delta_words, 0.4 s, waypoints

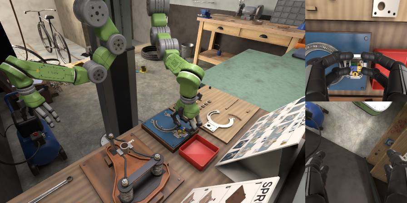R -502 520 584, 0 100 0, 96 0 -28, 126, tips 18 -74 147, 18 74 147, -18 74 147, -18 -74 147. L 148 514 536, 7 100 7, 68 0 -73, 13, tips 18 16 129, 18 -13 128, -18 -18 131, -18 18 130. Base. Camera 1365, 1 58 82, 100 -1 0

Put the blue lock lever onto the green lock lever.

R right 0 L down 8 away 1 close 1t500500500i500500500m500505497r500495497 B500500500
